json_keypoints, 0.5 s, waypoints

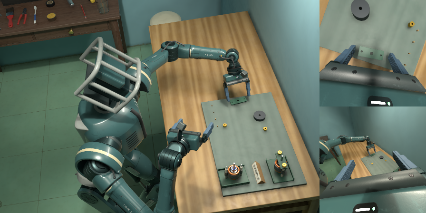R 385 -50 432, 22 94 -25, 96 -17 21, 110. L 496 454 54, 22 -43 -88, -89 -47 0, 96. Base. Camera 596 -992 1635, -22 63 -75, 97 23 -10
{"right": {"points": [358.1, -162.6, 461.9, 321.9, -38.6, 418.0, 447.1, -60.5, 445.3]}, "left": {"points": [469.2, 505.1, 159.2, 444.3, 427.0, 54.0, 547.2, 481.1, 53.8]}, "base": [0.0, 0.0, 0.000]}

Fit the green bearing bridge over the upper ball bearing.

{"left": {"points": [469.6, 506.6, 130.3, 445.0, 427.7, 25.7, 547.9, 481.8, 25.3]}, "base": [0.3, -0.2, 0.000]}
